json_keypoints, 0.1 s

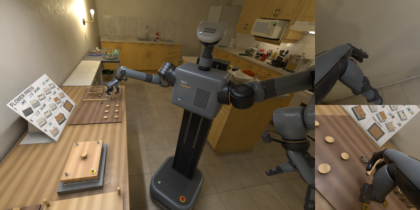R 119 -694 936, 1 0 -100, 87 -49 1, 19, tips 17 21 107, 26 70 108, 6 44 75, -13 40 67. L 379 443 1116, -1 0 -100, -50 -87 1, 96, tips 17 13 122, 29 -106 123, 6 -107 125, -18 -107 121. Camera 839 223 1548, -72 -45 -53, -57 82 8
{"right": {"points": [117.7, -693.3, 1055.6, 101.7, -684.1, 935.5, 135.4, -703.3, 935.8], "thumb": [17.4, 21.5, 107.5], "index": [26.1, 69.8, 108.4], "middle": [5.6, 43.9, 74.8], "ring": [-13.1, 40.3, 66.6]}, "left": {"points": [380.0, 443.4, 1236.2, 349.9, 392.7, 1116.6, 408.0, 493.0, 1115.7], "thumb": [16.9, 12.6, 122.0], "index": [29.1, -106.0, 123.5], "middle": [5.6, -106.9, 124.6], "ring": [-18.0, -107.0, 121.0]}}

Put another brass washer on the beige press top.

{"right": {"points": [67.4, -716.6, 1047.9, 51.5, -705.9, 927.9, 83.9, -728.3, 928.0], "thumb": [17.5, 21.5, 107.5], "index": [26.3, 69.8, 108.3], "middle": [5.6, 43.9, 74.5], "ring": [-13.3, 40.3, 66.3]}, "left": {"points": [380.2, 443.1, 1236.2, 350.0, 392.5, 1116.7, 408.2, 492.8, 1115.8]}}
